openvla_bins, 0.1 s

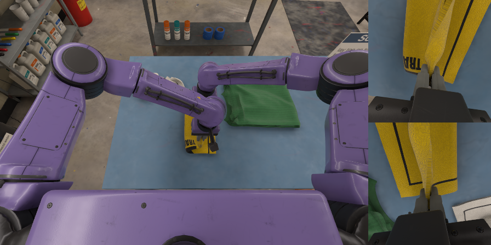R 72 -67 731, -7 45 89, -100 -3 -6, 8. L 68 61 666, -7 45 89, 100 2 6, 9. Base. Head 0 63. Camera 1535, 0 -45 -89

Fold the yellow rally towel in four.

131 130 132 128 127 128 15 131 130 132 129 127 128 11 128 128 128 128 128
